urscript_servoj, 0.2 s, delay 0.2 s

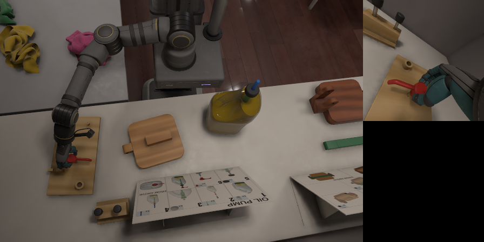R joints 92 94 91 75 -102 54 13, 472 -420 80, 0 1 -100, 89 -46 -1, 28, tips 13 18 104, 18 58 105, 3 60 105. Torso joints 509. Base. Camera 685 -77 1020, -35 8 -93, 6 100 6
servoj([1.6012, 1.6453, 1.5887, 1.3088, -1.7803, 0.9425, 0.2353])
rq_move(165)
set_thumb([0.013, 0.018, 0.104])
set_index([0.018, 0.058, 0.105])
set_middle([0.003, 0.060, 0.105])
set_torso([0.509])
set_base([0.000, 0.000, 0.0000])

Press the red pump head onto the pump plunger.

servoj([1.5786, 1.4277, 1.7390, 1.3808, -1.6598, 1.1530, 0.3431])
rq_move(212)
set_thumb([0.015, 0.036, 0.099])
set_index([0.017, 0.046, 0.101])
set_middle([0.004, 0.053, 0.103])
set_torso([0.506])
set_base([0.000, 0.000, 0.0004])
